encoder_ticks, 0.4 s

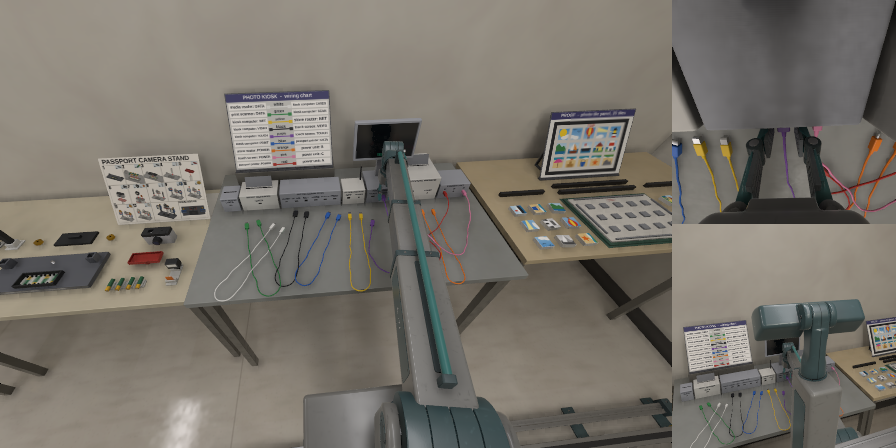R joints 9 88 163 210 0 -86 -9, 880 -131 905, 3 0 -100, -1 -100 0, 26. Torso joints 669. Base. Camera 35 162 1659, 68 -7 -73, -10 -100 0
2150,3051,163,210,2050,1066,1950,26,669,0,0,2048

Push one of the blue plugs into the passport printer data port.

2133,3073,152,198,2049,1044,1995,31,669,0,0,2048
